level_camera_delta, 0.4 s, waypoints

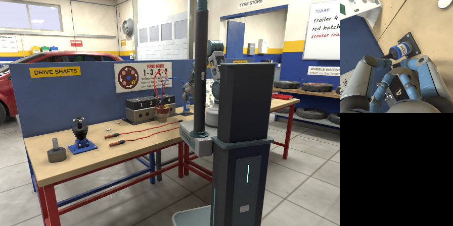R 143 323 1741, -16 74 66, -71 38 -60, 37, tips 0 -28 157, 28 0 157, 0 28 157, -28 0 158. Base. Camera 500, 0 26 97, 100 1 0

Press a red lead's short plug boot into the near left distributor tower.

R487524460502553512499t500500500i500500500m500500500r500500500 B500500500
